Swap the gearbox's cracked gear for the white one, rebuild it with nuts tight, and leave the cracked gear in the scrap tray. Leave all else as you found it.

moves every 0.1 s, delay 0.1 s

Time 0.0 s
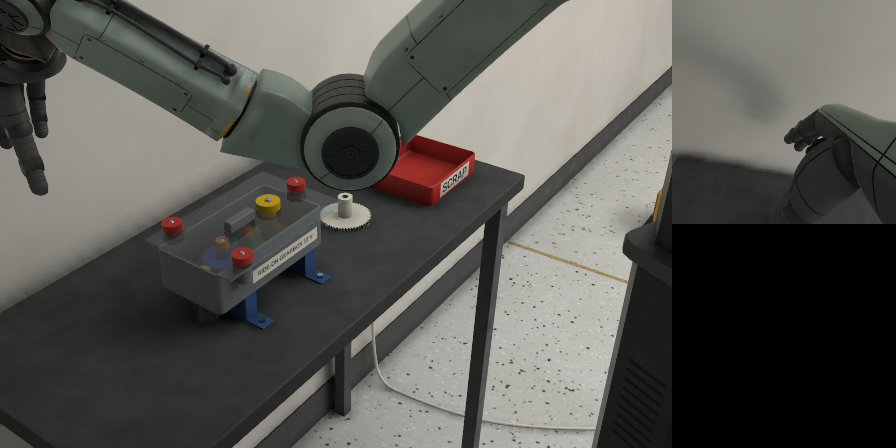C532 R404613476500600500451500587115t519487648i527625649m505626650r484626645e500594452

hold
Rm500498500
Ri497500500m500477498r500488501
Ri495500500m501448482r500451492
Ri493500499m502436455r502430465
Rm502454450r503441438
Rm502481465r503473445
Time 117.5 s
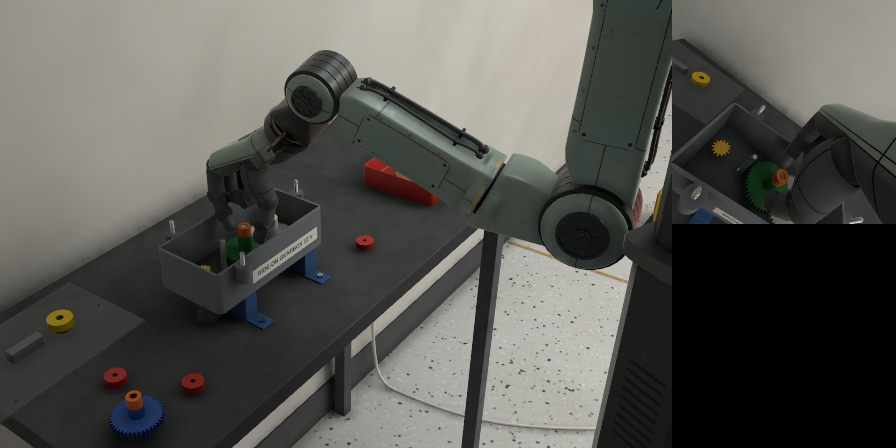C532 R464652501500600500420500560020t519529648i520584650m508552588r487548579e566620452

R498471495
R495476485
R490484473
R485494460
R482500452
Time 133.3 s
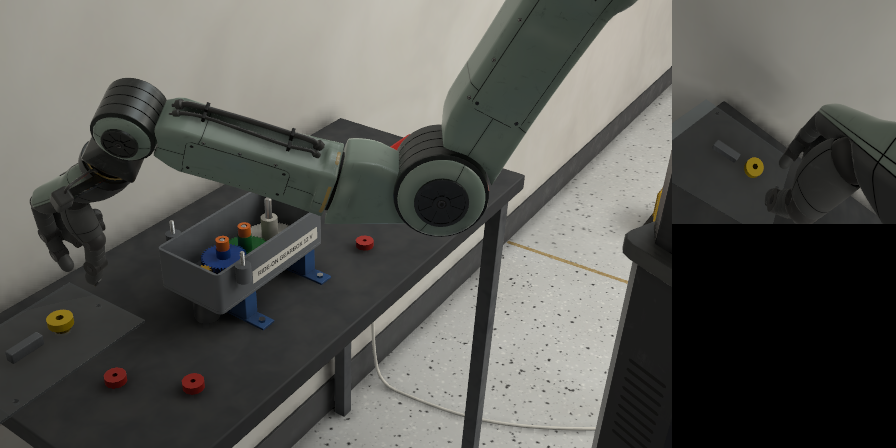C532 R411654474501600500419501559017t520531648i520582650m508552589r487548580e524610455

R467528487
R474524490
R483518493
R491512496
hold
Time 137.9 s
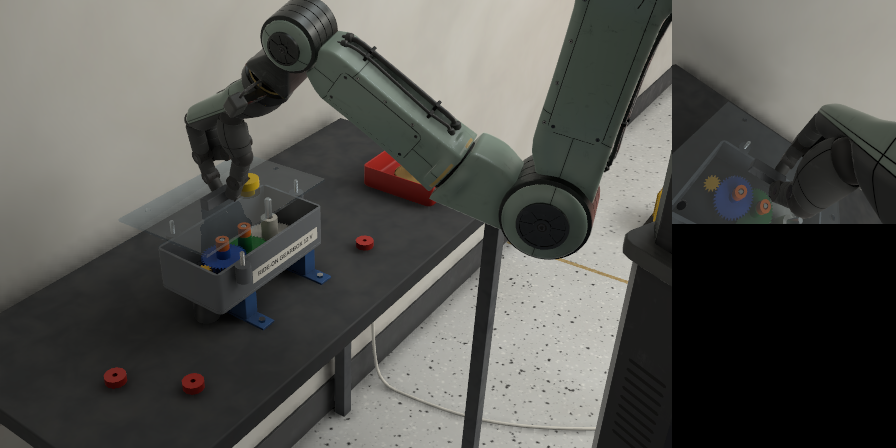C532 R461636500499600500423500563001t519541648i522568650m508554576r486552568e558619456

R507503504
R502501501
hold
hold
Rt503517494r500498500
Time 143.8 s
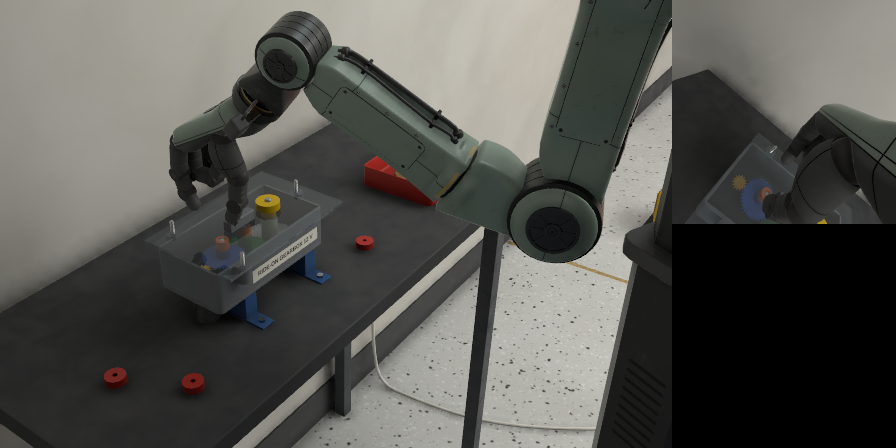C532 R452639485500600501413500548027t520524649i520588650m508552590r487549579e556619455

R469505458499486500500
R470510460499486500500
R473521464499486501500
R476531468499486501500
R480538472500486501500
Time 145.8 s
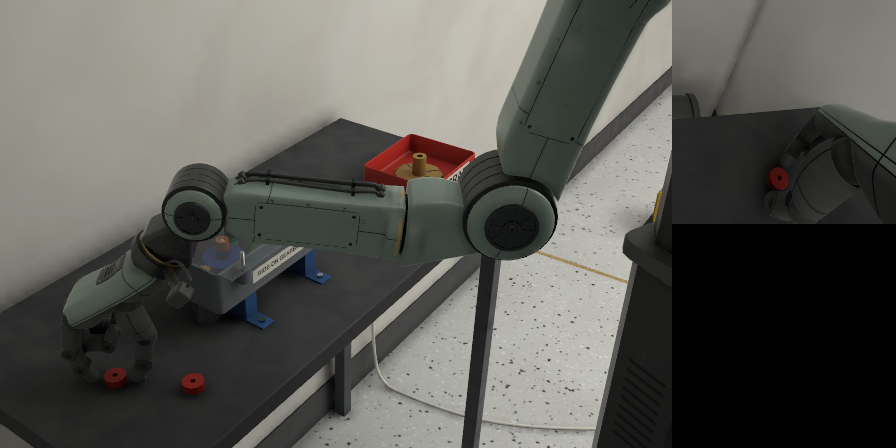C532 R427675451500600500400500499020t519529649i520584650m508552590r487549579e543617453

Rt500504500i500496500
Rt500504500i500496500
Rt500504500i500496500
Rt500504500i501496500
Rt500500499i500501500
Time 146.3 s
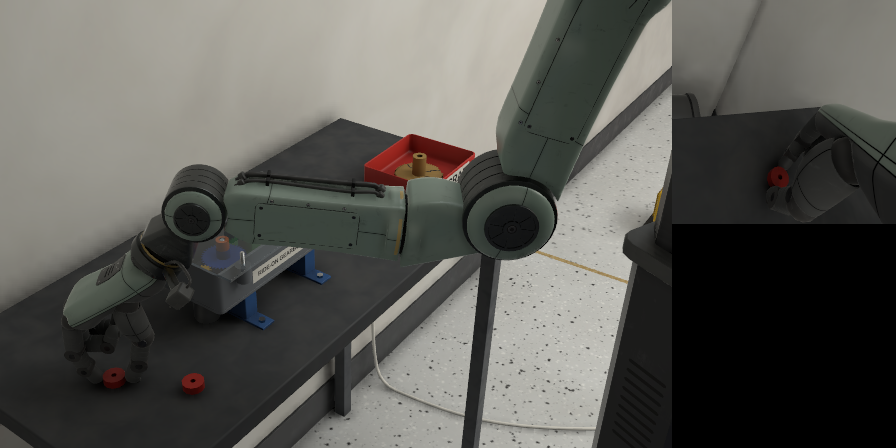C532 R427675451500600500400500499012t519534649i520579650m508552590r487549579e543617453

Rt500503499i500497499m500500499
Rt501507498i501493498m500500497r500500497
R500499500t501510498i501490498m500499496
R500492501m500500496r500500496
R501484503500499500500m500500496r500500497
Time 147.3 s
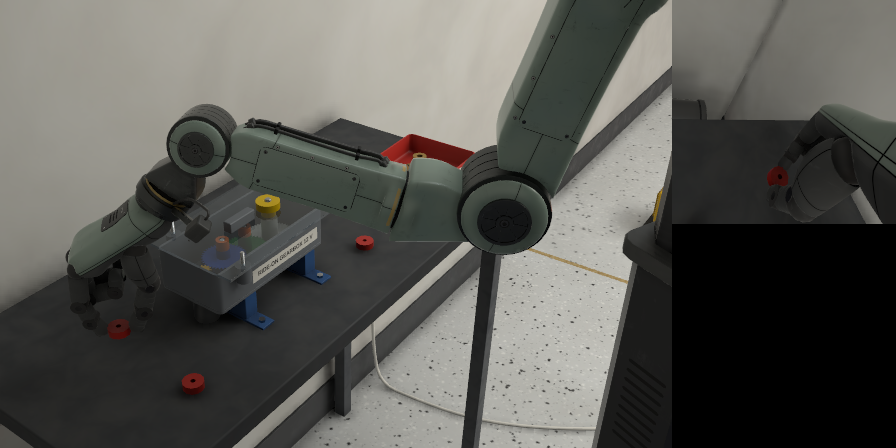C532 R429659459499600500402499483010t520535648i520578650m508552580r487549572e542617455

R508462527500483499500
R507463528500483499500m500501498r500501497
R508467531500483499500
R511478537500483499500m500502499r500502498
R512489542500484499500
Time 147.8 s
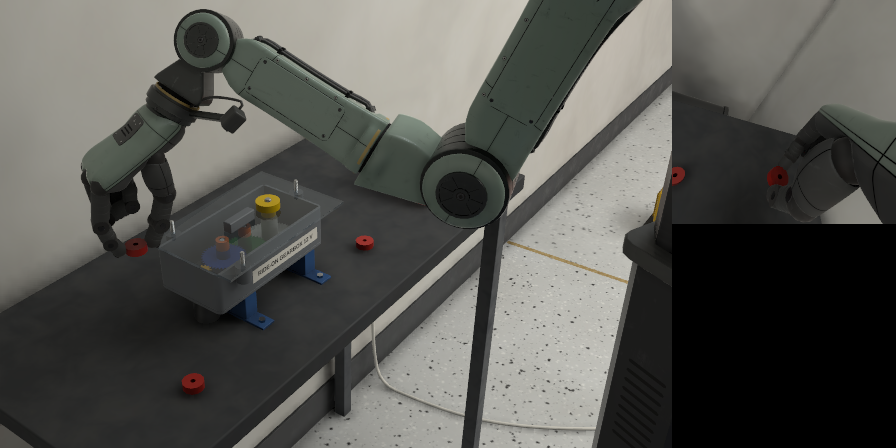C532 R435639477499600500414499449011t520535648i520578650m508553576r487551568e533613466

R512494542500485499500
R511495538500486499500
R508497528500490499500
R505499518500494499500
R502499509500497500500
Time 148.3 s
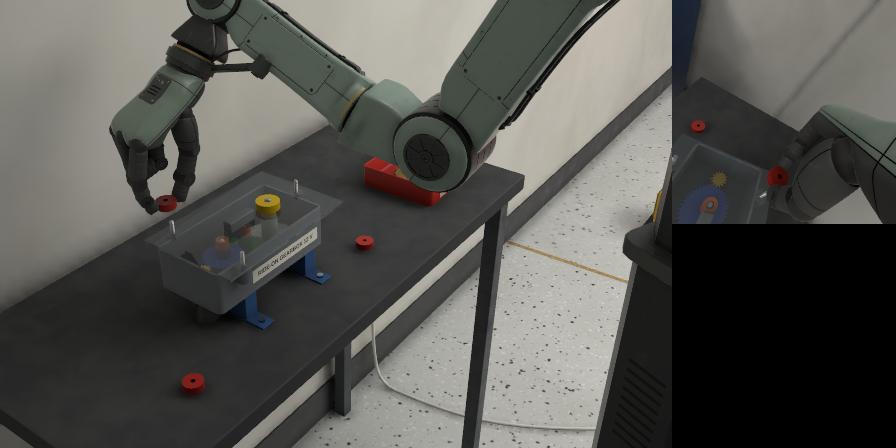C532 R440637495500600499427499431011t520535648i520578650m508554576r487552567e528608477

R501499502501499500500
hold
hold
R499507501
R499514501
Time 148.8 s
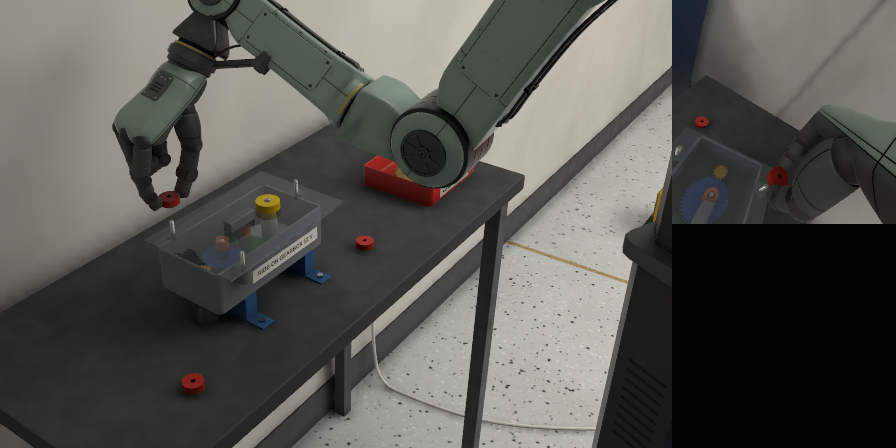C532 R440637496500600500428500431011t520535648i520578650m508554576r487552567e527608477

R500513500
R500509500
R500506500
R501504500
R500504500
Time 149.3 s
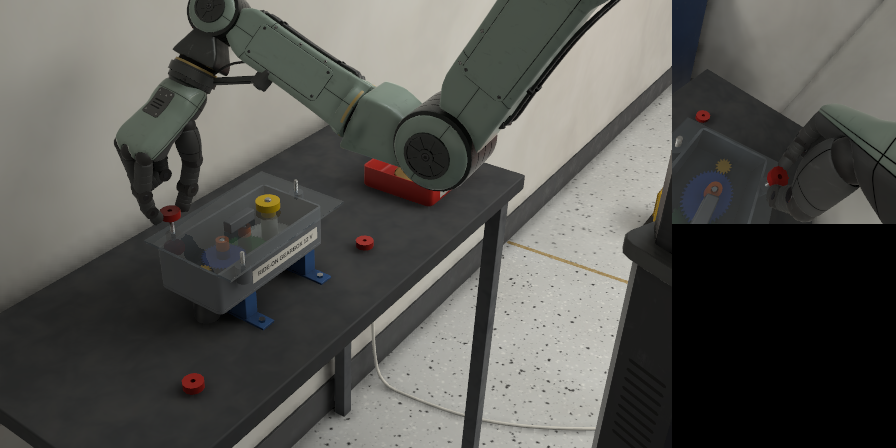C532 R440643496500600500428500431011t520535648i520578650m508554576r487552567e529609477

R500504500
R500505500
R500505500
R500505500
R500504500
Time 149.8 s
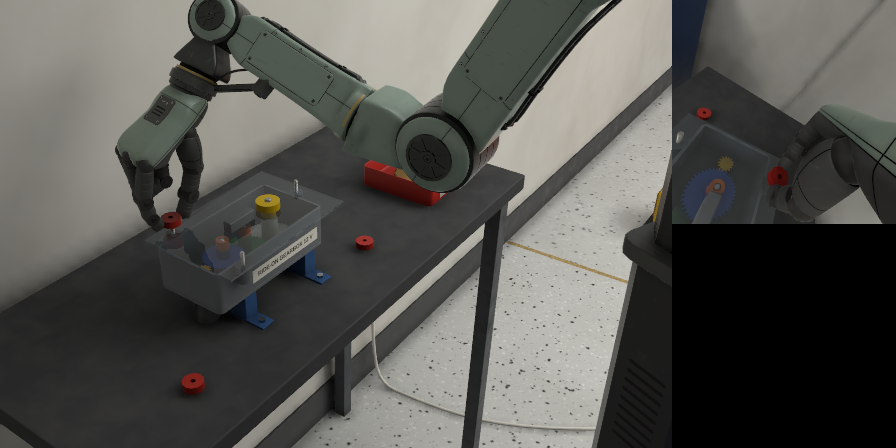C532 R440646496500600500428500431011t520535648i520578650m508554576r487552567e529609476

hold
R500501500
R500500500
hold
Rt501507498i501493498
Rt500502500i500498500
Rt500499500i500501500
hold
Rt500499500i500501500
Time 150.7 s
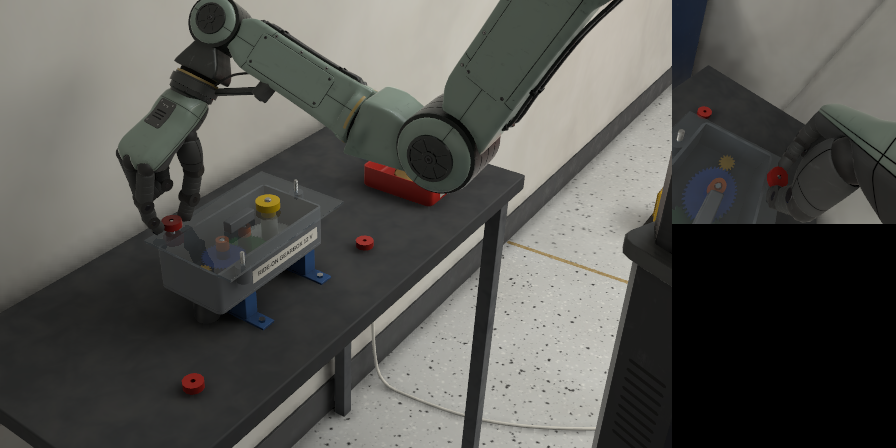C532 R440646496500600500428500431014t520533649i520579650m508554576r487552567e529609476

Ri500501500
Rt500497500i499503500
Rt500494500i499505500m500499504r500498504
Rt500495500m500499507r500497507
Rm500500507r500497508
Rm499501505r500499507
Rm499501504r500499505
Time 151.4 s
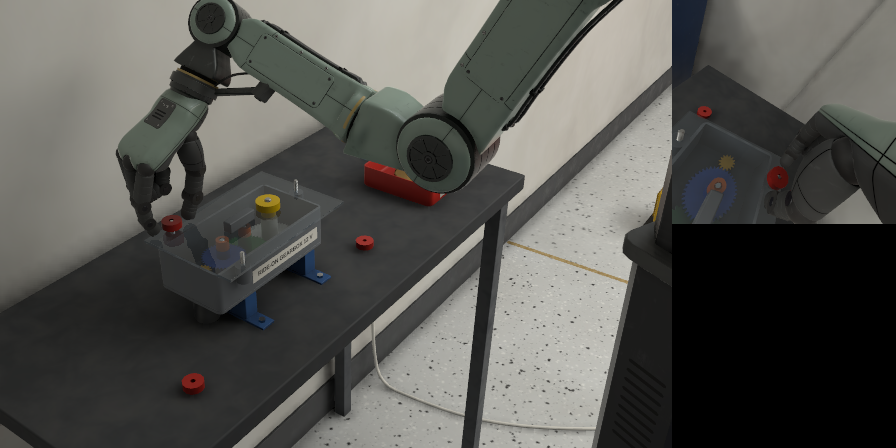C532 R440646496500600500428500431022t519528649i520585650m508553583r487549575e529609476

R502500500r500500504
R510500499m500500503
R516500499
R509499504m500500502
R497500511m500500502
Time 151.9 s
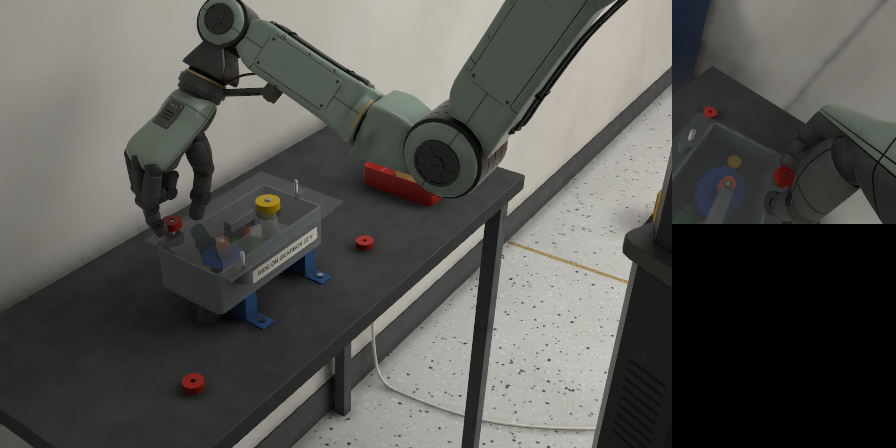C532 R444646496500600500428500431022t519528649i520585650m508554587r487549580e532611475

R489500517m500499502
R489500522i500494499
R500500522i500492499m500499501
R513500517i501493499
R519499504500500500500
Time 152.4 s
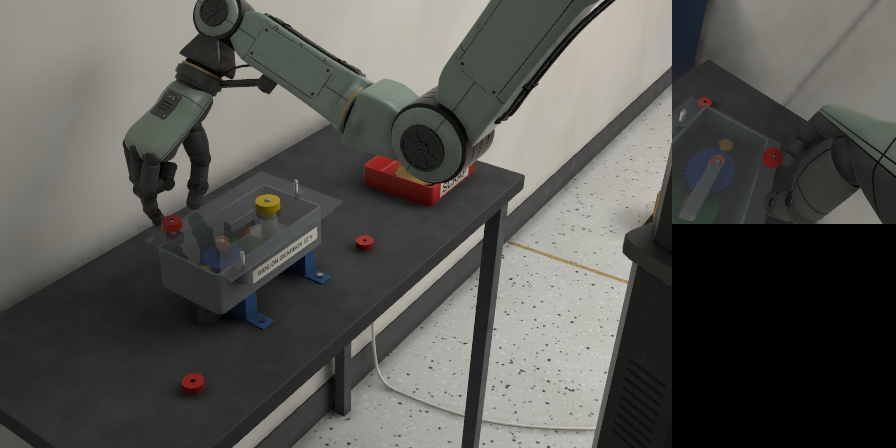C532 R442646505500600500428500431022t519528649i520585650m508552589r487549580e529608480

R519499492i500499500
R516501483i500502500
R510502480i499504501
R499502480i499506501
R488501483i499506501
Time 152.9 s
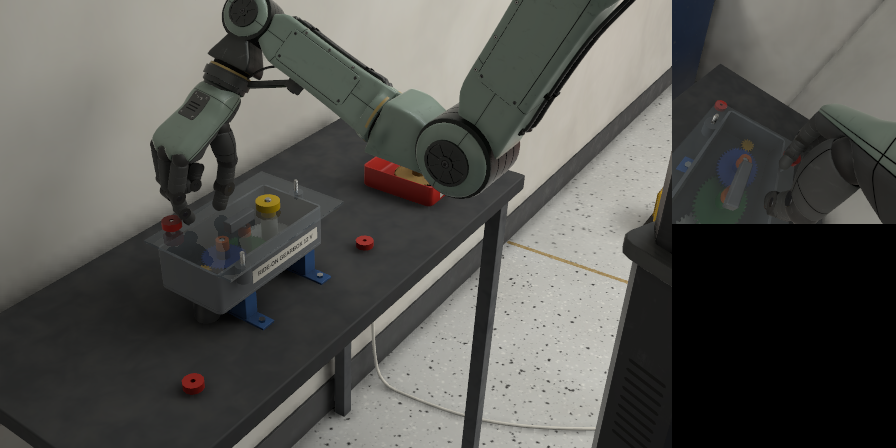C532 R450646500499600500428500431019t519528649i520580649m508552589r487549580e536612476

R481500495
R478500508i499506501
R481500518i498504500
R487500523i498498499
R500500522i499495499
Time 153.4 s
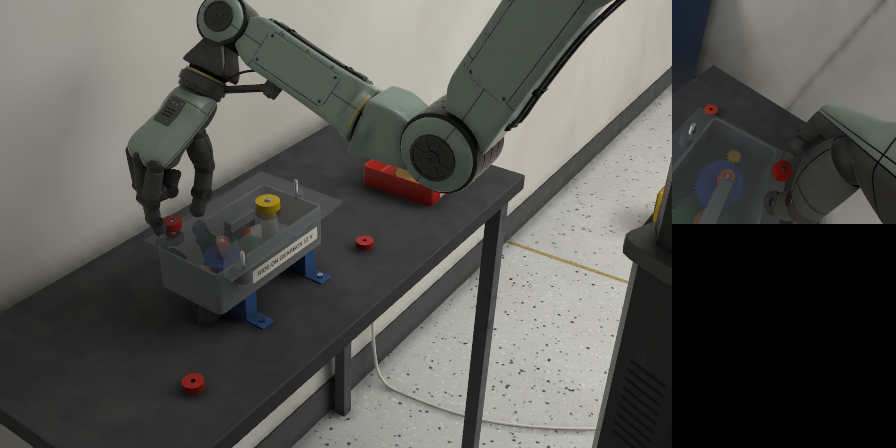C532 R442646499500600500428500430025t519528649i520591651m508552590r487549580e530609478

R513499516i500496500
R519499503i500497500
R519499492i500497500
R517501483
R512501478
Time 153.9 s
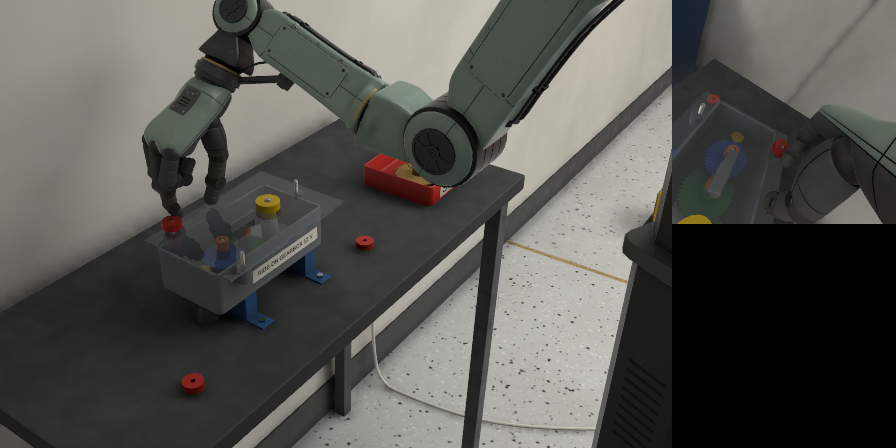C532 R449646504499600500427500431020t519528649i520581650m508552589r487549580e534611477

R499501478
R487501483i499504500
R480500496
R479500508i499505500
R481500518i498505501
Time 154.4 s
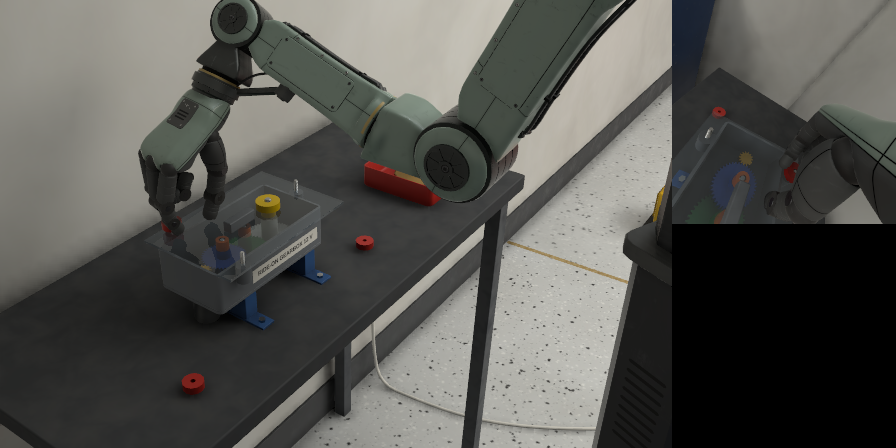C532 R446646496500600500428500430020t519528649i521582649m508552590r487549580e533611475

R487500523
R500500522i499495500
R512499517i500495499
R519499504
R519500492
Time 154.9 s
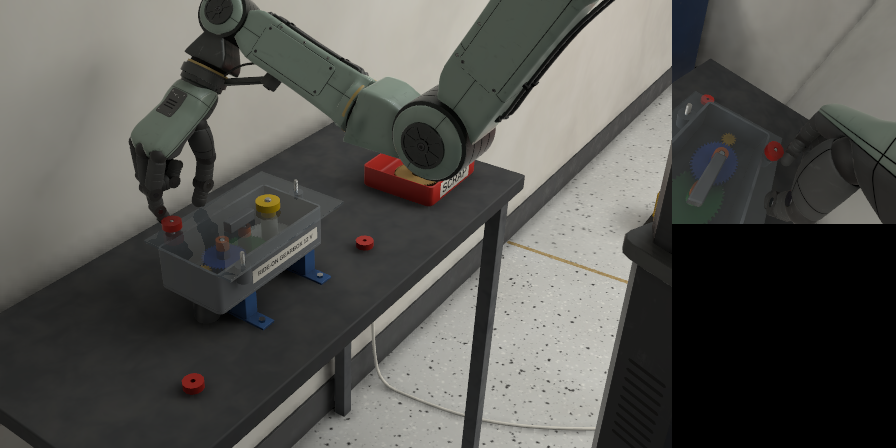C532 R444646506500600500428500431022t519528649i519586650m508552589r487549580e531609480

R517501483
R511502478
R499502478i499504501
R488501483i499505501
R481500495
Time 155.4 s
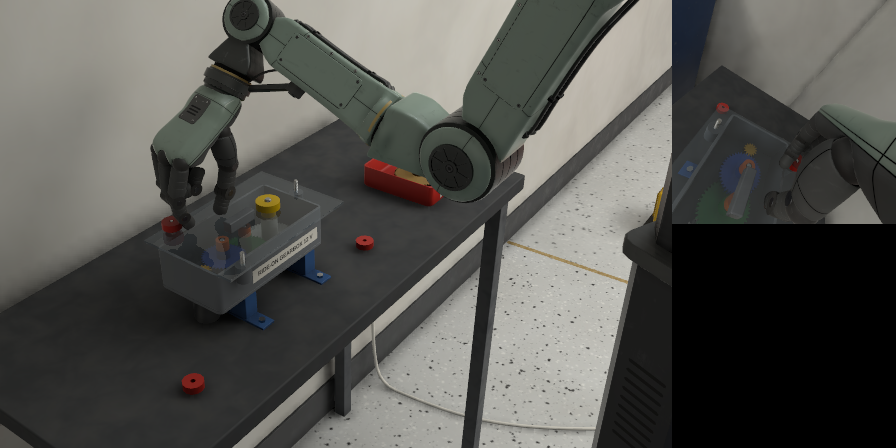C532 R449646497500600500428500431021t519528649i520583650m508552589r487549580e535612474

R479500508i499505501
R481500518
R486500522
R500500521i499495499
R513499517i500495499
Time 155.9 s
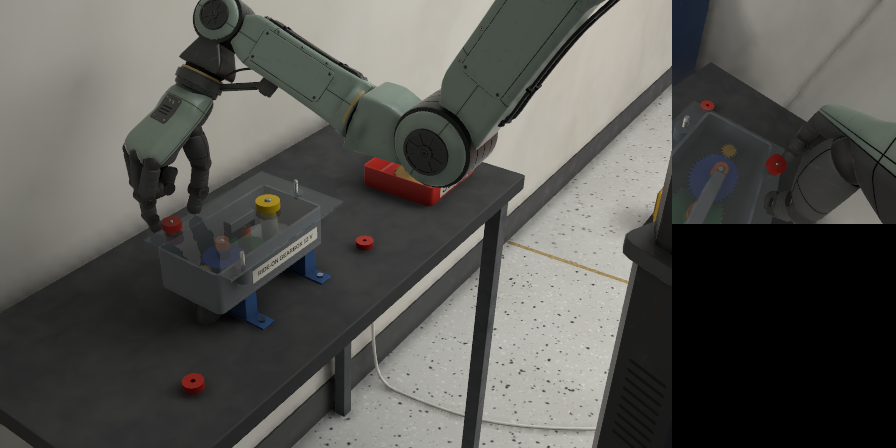C532 R441647503500600500428500430024t519528649i519589651m508552590r487549580e528608480

R519499504
R519500492
R517501482
R511501478
R499501478
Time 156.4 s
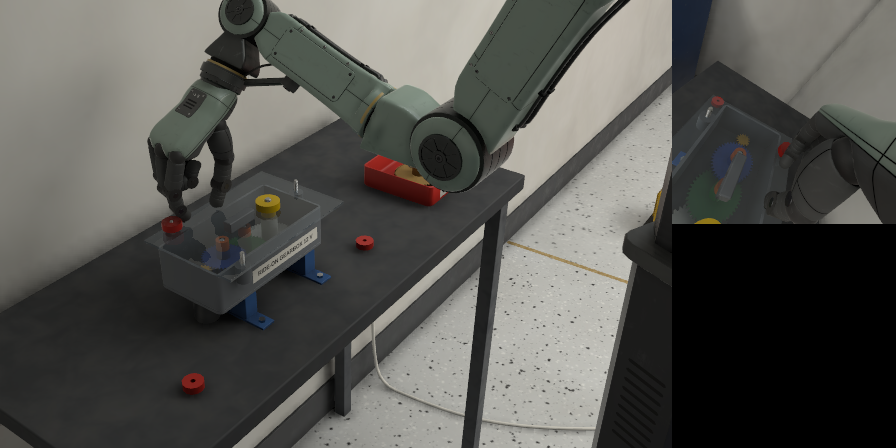C532 R450646502499600500427500431020t519528649i520581649m508552589r487549580e536612476

R487501483i499504501
R481501496i499503501
R479500508i499505501
R481500518
R486500519
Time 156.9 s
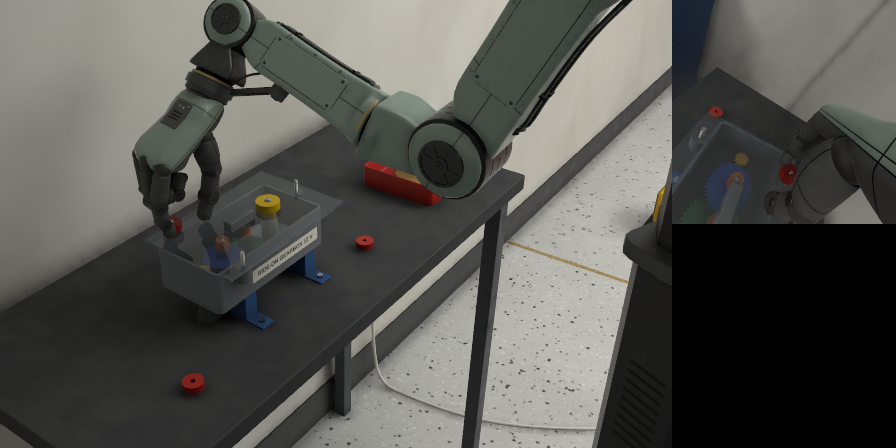C532 R444646497500600500428500430023t519528649i520589651m508552590r487549580e531610476

R493500501i499495499
R499500482i500496499
R501499482
R500499492
Ri500499500
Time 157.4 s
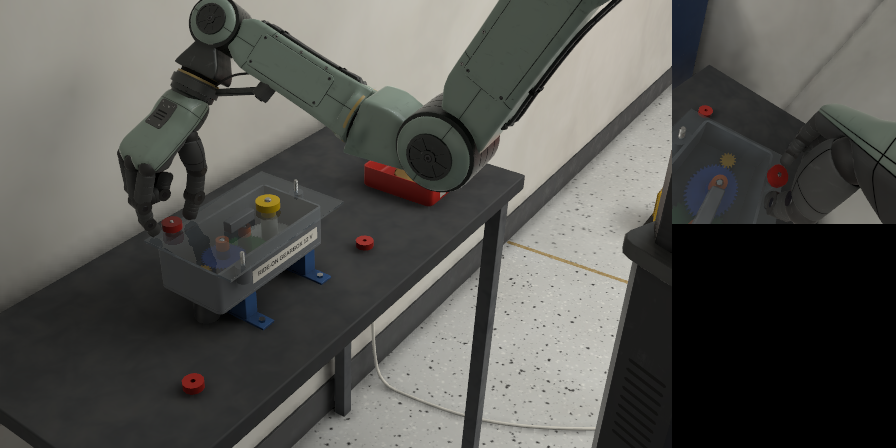C532 R440646496500600500428500431022t519528649i519586650m508552589r487549580e529609476

hold
hold
hold
hold
R500500499
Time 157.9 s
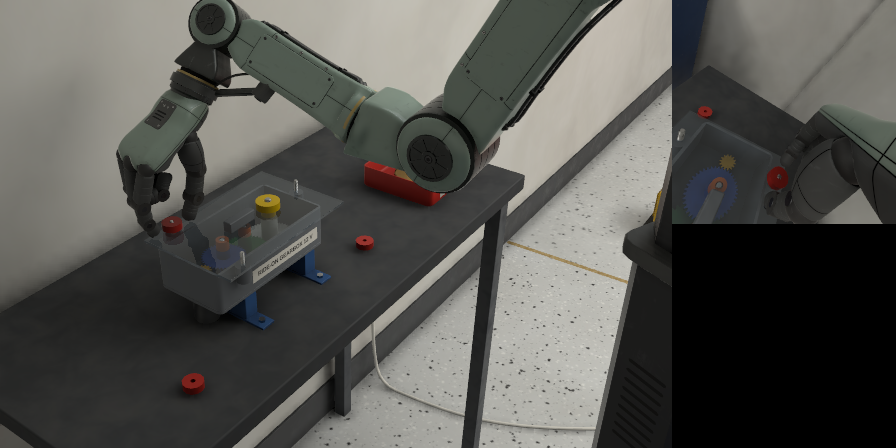C532 R440647496500600500428500431022t519528649i520585650m508552589r487549580e529609476

hold
hold
hold
R515499495
R527500493
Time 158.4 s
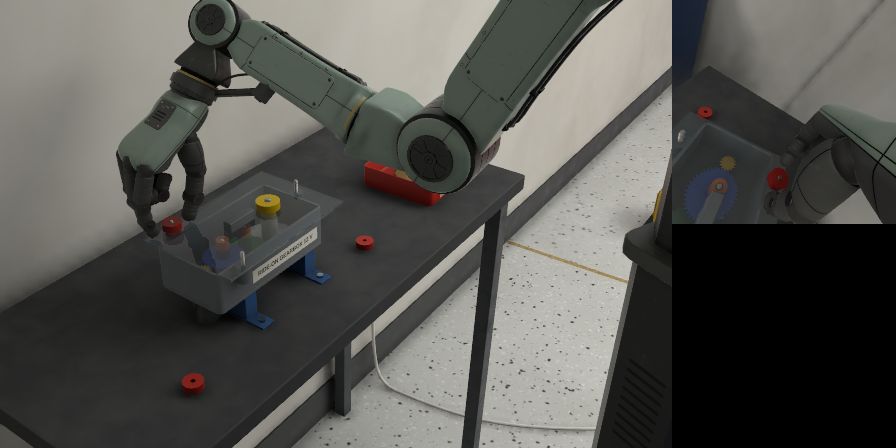C532 R440647496500600500428500431022t519528649i520585650m508552589r487549580e529609476

R521500503
R508500513
R494501509
R485501502
R482500506
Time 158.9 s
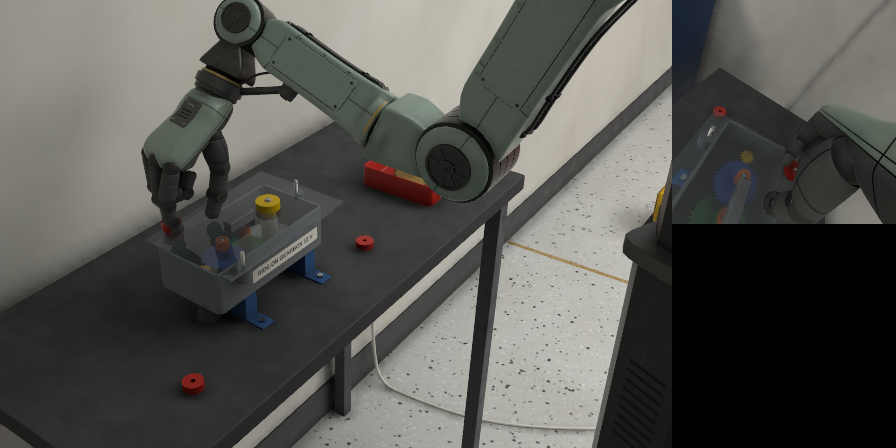C532 R447646496500600499428499430022t519528649i521585650m508552589r487549580e534611475

R485500513
R493500518i499496500
R500500519i499494499
R496500511i500492499
R489500500i500491499
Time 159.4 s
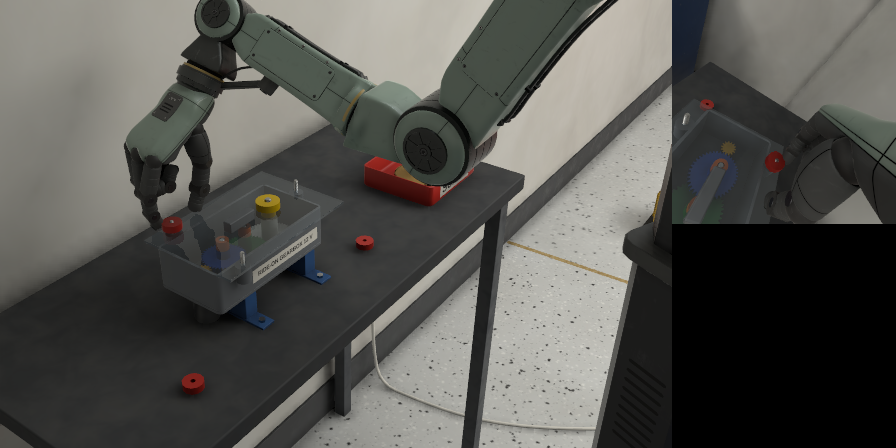C532 R442647503500600499428500431024t519528649i519589650m508552590r487549580e528608480

R492500483i500493499
R503500472i500499500
R519500476i500502500
R529499489
R522500504
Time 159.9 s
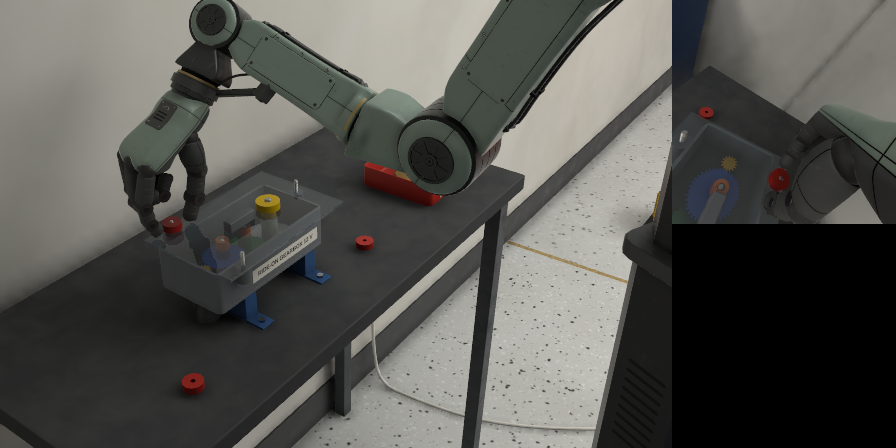C532 R444647494500600500428500431021t519528649i520583650m508552590r487549580e534612474

R508501514
R493501510
R484500502
R482500506i498502500
R484500514
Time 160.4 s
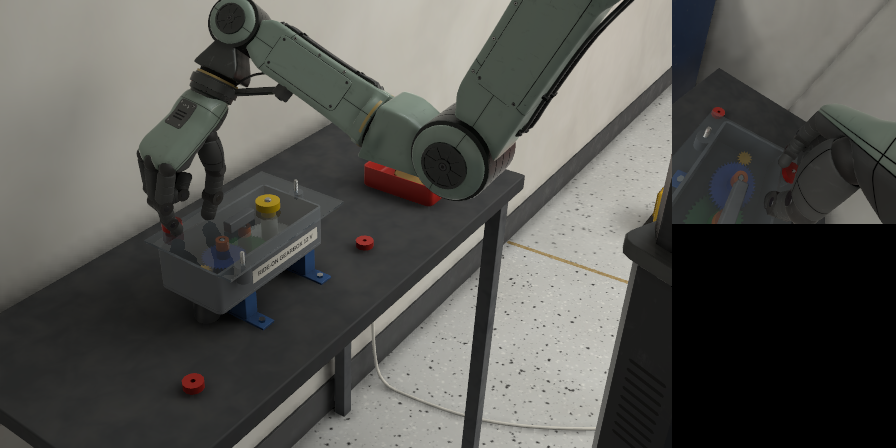C532 R445647496500600499429500430021t519528649i521585650m508552590r487549580e531610476

R492500519i498498500
R499500519
R496500511i499493500
R489499500i500491499
R494499485
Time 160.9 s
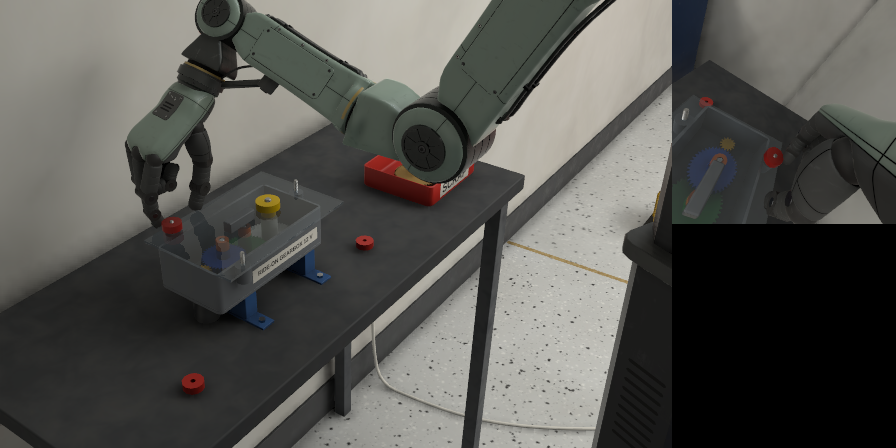C532 R441647503500600499428500431023t519528649i519588651m508552589r487549580e528608480

R503501475i500499499
R505501481i500501500
Ri500502500
hold
hold
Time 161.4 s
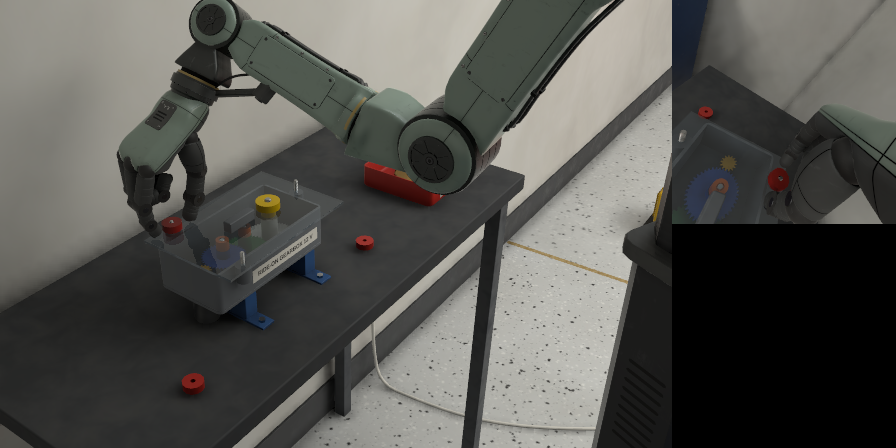C532 R441646495500600500428500431021t519528649i520584650m508552590r487549580e530609476

R499500500
hold
Rt500504500i500497500
R500500499t500505500i500496500
Rt500505500i500496500
